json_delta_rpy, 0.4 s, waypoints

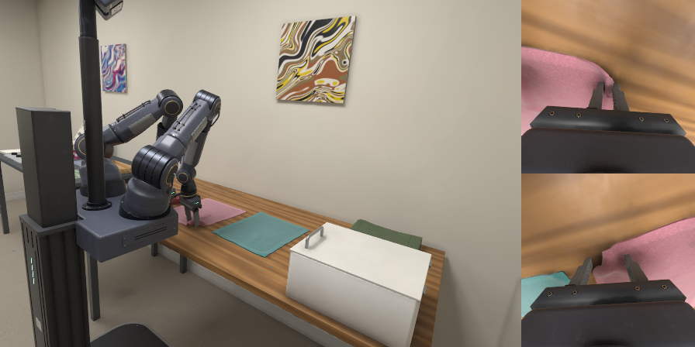R 355 -46 28, 17 -3 -99, 18 98 0, 60. L 355 151 22, 17 4 -98, -23 97 0, 17. Base. Camera -452 -973 550, 79 56 -23, 59 -80 8

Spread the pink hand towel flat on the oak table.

{"right": {"position": {"x": -0.4, "y": -3.9, "z": -0.1}}, "left": {"position": {"x": -2.3, "y": 9.8, "z": -0.6}, "rotation": {"roll": 0.1, "pitch": 0.1, "yaw": 0.0}, "grip": 0.38}, "base": {"forward": 0.0, "left": 0.1, "turn_left": 0.0}}
